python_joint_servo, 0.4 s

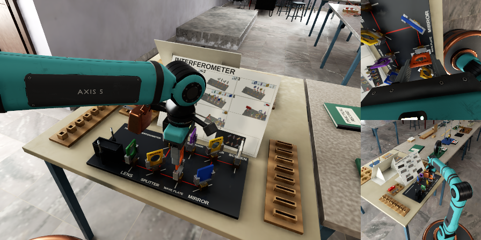R joints 24 -6 109 0 77 -131, 543 -219 135, 1 0 -100, -96 -29 0, 49. Base. Camera 200 -468 580, 64 47 -61, 61 -79 3
arm.servo_j([0.427, -0.108, 1.898, 0.001, 1.343, -2.288])
arm.gripper.move(0.049)
base.move(0.000, 0.000, 0.000)

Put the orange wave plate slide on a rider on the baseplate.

arm.servo_j([0.426, -0.104, 1.928, 0.001, 1.310, -2.287])
arm.gripper.move(0.039)
